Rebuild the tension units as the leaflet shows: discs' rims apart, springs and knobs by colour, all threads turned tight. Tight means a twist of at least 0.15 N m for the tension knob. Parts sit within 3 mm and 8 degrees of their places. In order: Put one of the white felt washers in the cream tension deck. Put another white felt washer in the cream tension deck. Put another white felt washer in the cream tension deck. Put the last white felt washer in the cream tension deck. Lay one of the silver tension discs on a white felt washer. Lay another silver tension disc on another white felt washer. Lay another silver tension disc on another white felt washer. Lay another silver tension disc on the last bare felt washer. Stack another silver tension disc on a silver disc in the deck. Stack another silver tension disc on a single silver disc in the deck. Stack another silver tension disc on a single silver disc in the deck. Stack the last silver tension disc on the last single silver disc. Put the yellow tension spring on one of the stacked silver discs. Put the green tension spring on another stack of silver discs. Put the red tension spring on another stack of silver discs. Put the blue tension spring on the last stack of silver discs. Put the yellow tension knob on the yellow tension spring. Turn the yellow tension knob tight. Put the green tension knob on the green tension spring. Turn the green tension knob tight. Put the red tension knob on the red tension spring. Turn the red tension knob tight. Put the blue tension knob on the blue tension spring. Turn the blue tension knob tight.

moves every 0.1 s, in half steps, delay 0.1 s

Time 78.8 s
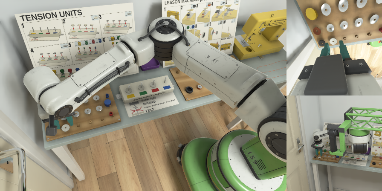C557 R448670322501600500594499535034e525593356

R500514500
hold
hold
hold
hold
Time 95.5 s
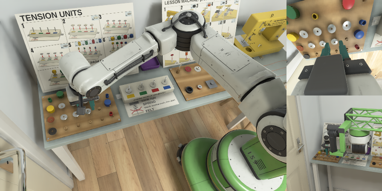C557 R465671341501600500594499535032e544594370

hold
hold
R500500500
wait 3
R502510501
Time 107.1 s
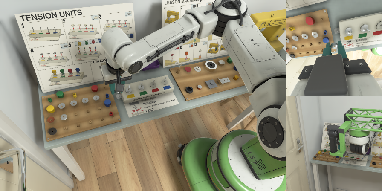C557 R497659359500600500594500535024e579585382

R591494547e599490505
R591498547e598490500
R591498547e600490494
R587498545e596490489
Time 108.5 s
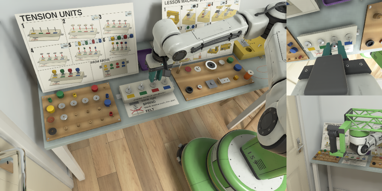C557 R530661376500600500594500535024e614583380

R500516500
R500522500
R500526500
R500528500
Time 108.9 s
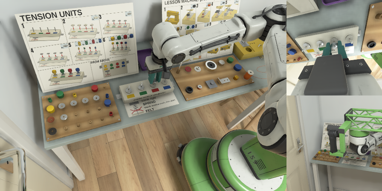C557 R530666376501600500594500535024e614586380

R500524500
R501522498
R500516500500500500510
R500508500500500500508
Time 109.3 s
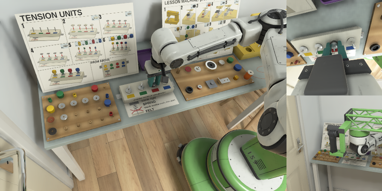C557 R530671376501600500594499535024e613590380

hold
R500500500
hold
hold
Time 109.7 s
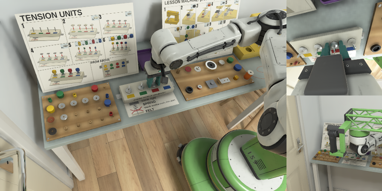C557 R530671376501600500594499535032e613590380

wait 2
R500484500
R500468500
R495450497e500464500
R486444493e489460502
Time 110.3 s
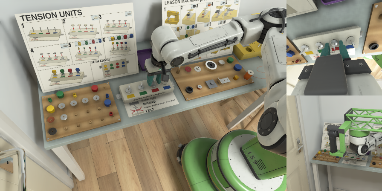C557 R530665376500600500594500535032e614586380

R461458479e461476508
R435482467e436494513
R418498458e412506514
R407498456e400508511
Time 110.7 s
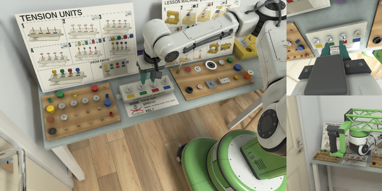C557 R518659370501600500594499535032e601583382

R404500454e394510505
R403502451e397512500
R403502451e399514494
R403502451e396510487
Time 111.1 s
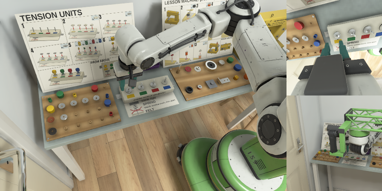C557 R497659359501600500594499535032e578585382

R405504452e401510480
R405500452e401506476
R405500452e402506467
R402500453e404508461
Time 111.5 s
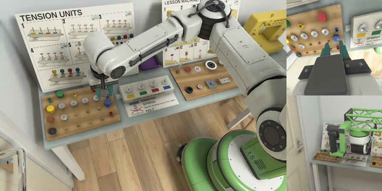C557 R476660349501600500594499535032e556587376

R402500453e405508455
R405502452
R406506453
R411518456
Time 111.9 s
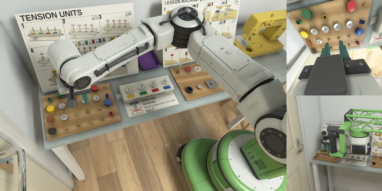C557 R455661338501600500594499535032e536590365

R432536465e440522449
R457548479e462524463
R479542491501500503500
R494530498
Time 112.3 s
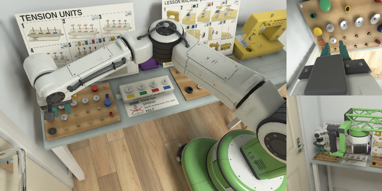C557 R445670333501600500594499535032e526595356

R499514502
hold
hold
hold
hold
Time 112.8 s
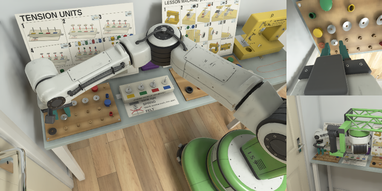C557 R444672333500600500594500535032e526596356

hold
R500508500
R500520500
R501524498
R501518498
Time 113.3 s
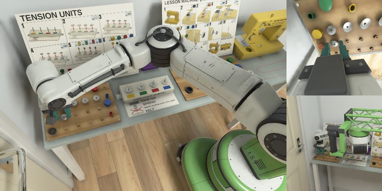C557 R444675333500600500594500535032e526599356

R500510500
hold
hold
R500498500500500500493
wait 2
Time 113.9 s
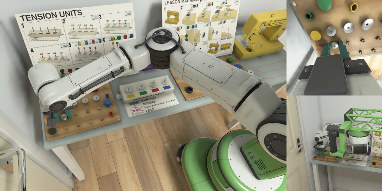C557 R444676333500600500594500535032e525599356

hold
R501500498500500500493
hold
hold
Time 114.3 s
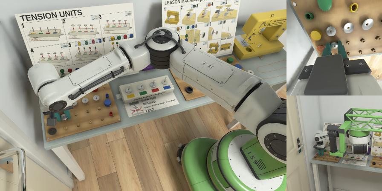C557 R444676333500600500594500535025e525599356

R502500501500500500494
hold
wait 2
R500484500
R502466501
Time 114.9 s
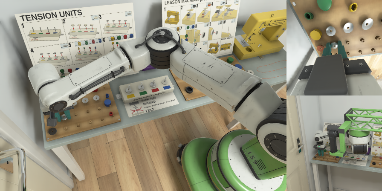C557 R444675333500600500594500535024e526599356

R507442504e508462513
R518430509e519452522
R542436520
R567458532
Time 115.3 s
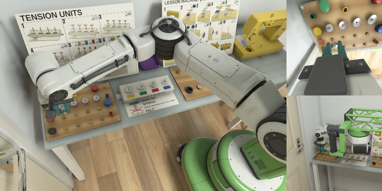C557 R449662335500600500594500535024e530591361

R586478540
R593490544e585484556
R595498545e587486550
R595500545e590490545
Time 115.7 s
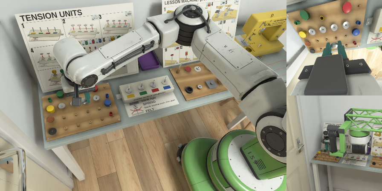C557 R468659344500600500594500535024e548587373

R596498546e595494541
R596498546e599494536
R595498545
R595498545e597490520
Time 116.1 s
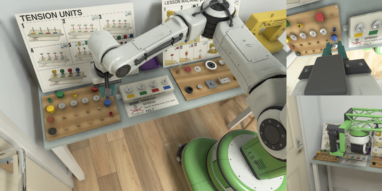C557 R488659354500600500594500535024e570586381

R595498545e600486515
R595498545e602488509
R595496545e599490502
R595498545e600488496
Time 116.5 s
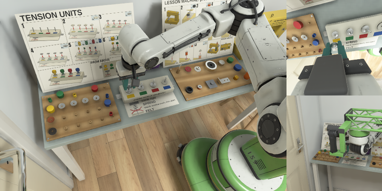C557 R509658364500600500594500535024e592584383

R595498545
R596498544
R593494544
R589498544e587488476
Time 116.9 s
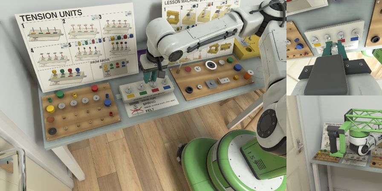C557 R529658374500600500594500535024e614582380

R579504537e576490475
R564510530e562496478
R538514518
R516516508
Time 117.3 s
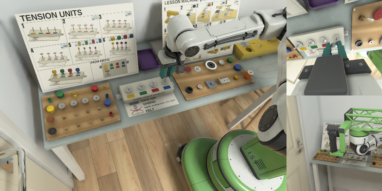C557 R543659381500600500594500535024e627581375

R505512503
hold
hold
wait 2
R499508502
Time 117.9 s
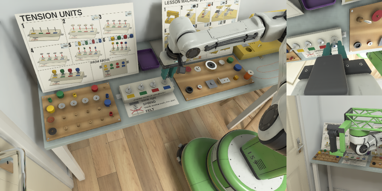C557 R544661381500600500594500535024e627582375

R499516502
R499524502
R500526500
R500526500
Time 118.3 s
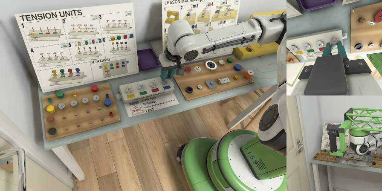C557 R543666381500600500594500535024e627585376

R500526500
R500522500
R500516500500500500510
R500508500500500500508
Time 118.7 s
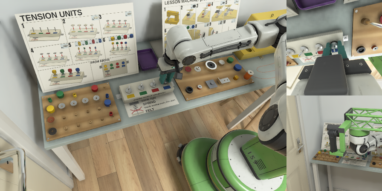C557 R543671381500600500594500535024e626589376

hold
R500500500
hold
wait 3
R500486500
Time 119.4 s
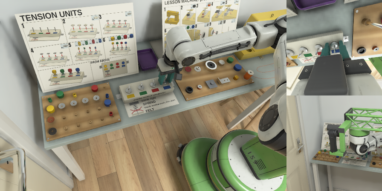C557 R543671381500600500594500535032e626589376

R500470500
R498454499
R491446496e492460502
R467458488e469470511
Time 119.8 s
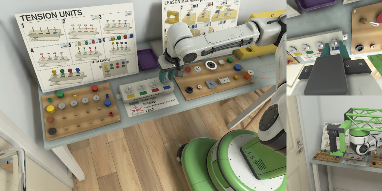C557 R543664381500600500594500535032e626583376

R444476480e452488519
R424492474e429502525
R413500469e411506526
R405502466
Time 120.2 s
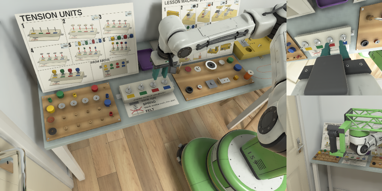C557 R530659377500600500594500535032e611582381

R403502465
R405502466
R405502466e401508505
R405502466e405506500
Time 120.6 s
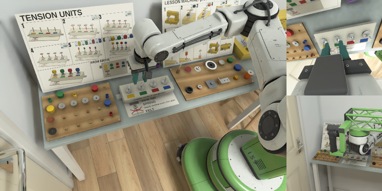C557 R509660369501600500594499535032e590585383

R405502466e403510494
R405502466e407510489
R405502469e404508483
R408512469
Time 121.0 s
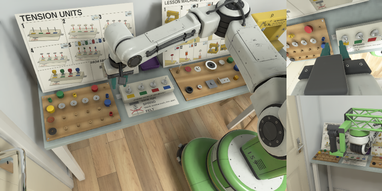C557 R489661362501600500594500535032e568587380

R416520471
R440536478
R463546488e460526484
R483540496
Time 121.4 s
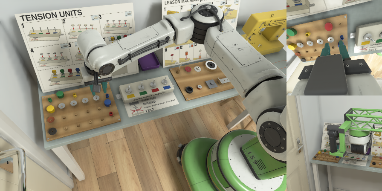C557 R473666356501600500594499535032e554592376

R494526498
R500510500
hold
hold
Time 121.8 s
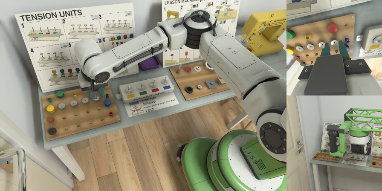C557 R471671356500600500594500535032e554594375

hold
hold
R502510501
R503520499
R503522499
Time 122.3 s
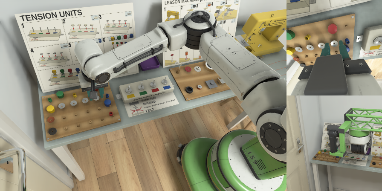C557 R472673356500600500594500535032e554596375

R500518500
hold
R500502500
hold
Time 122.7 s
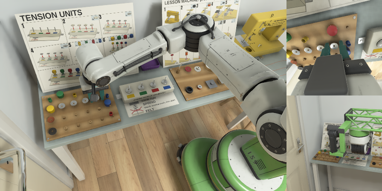C557 R472676356500600500594500535032e554597375

R500500500500500500493
hold
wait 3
R500500500500500500495
hold
